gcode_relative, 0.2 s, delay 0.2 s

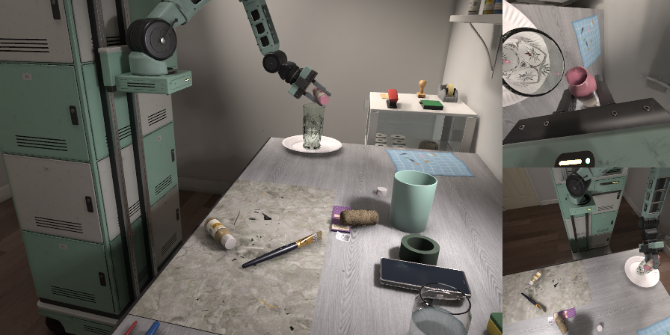R 732 155 204, 83 -8 -55, 55 9 83, 33. Camera 854 -1225 472, -26 90 -36, 96 27 0

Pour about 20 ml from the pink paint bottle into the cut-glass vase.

G91 G1 X0.0 Y0.0 Z0.0 A0.0 B0.0 C0.0 S0.0
